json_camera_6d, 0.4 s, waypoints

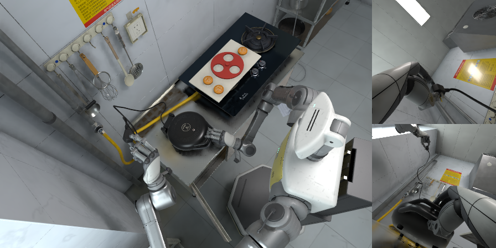R 125 74 1394, -89 -13 44, -33 -47 -82, 21, tips 16 33 132, 25 75 134, 6 66 132, -11 70 131. L -179 55 805, -76 -65 3, -41 52 75, 3, tips 18 -43 131, 17 -76 134, 7 -49 68, -11 -46 60. Base. Camera 1953, -11 -42 -90
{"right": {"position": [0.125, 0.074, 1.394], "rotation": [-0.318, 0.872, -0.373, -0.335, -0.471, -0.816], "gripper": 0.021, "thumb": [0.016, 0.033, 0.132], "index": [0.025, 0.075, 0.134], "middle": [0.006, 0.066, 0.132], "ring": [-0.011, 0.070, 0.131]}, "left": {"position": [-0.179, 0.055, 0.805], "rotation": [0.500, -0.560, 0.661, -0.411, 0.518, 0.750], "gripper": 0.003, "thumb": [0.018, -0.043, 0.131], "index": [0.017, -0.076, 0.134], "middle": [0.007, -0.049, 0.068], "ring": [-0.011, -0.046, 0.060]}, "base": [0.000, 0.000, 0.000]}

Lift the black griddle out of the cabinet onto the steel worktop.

{"right": {"position": [0.137, 0.087, 1.419], "rotation": [-0.345, 0.864, -0.367, -0.359, -0.482, -0.799], "gripper": 0.007, "thumb": [0.022, 0.078, 0.107], "index": [0.022, 0.043, 0.123], "middle": [0.006, 0.061, 0.130], "ring": [-0.011, 0.064, 0.129]}, "left": {"position": [-0.179, 0.055, 0.805], "rotation": [0.500, -0.561, 0.659, -0.412, 0.516, 0.751], "gripper": 0.000, "thumb": [0.017, -0.078, 0.111], "index": [0.028, -0.015, 0.095], "middle": [0.007, -0.048, 0.068], "ring": [-0.011, -0.046, 0.061]}, "base": [0.000, 0.000, 0.000]}
